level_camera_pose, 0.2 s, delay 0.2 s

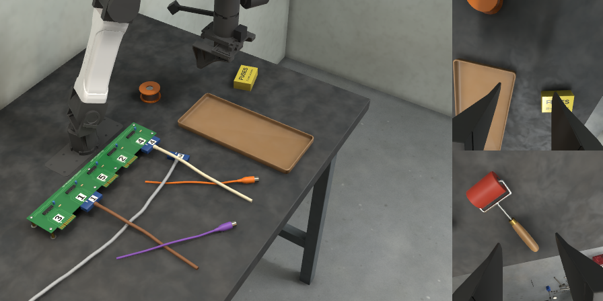R -360 855 317, 5 100 1, 56 -4 83, 75. L -44 870 1197, -5 100 -1, 51 3 86, 72. Camera 1775, 0 71 71, 100 0 0
R410714329505600501556496583075 L489717549495600499551503586072

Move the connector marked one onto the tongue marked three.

L483717536490599504552502586069
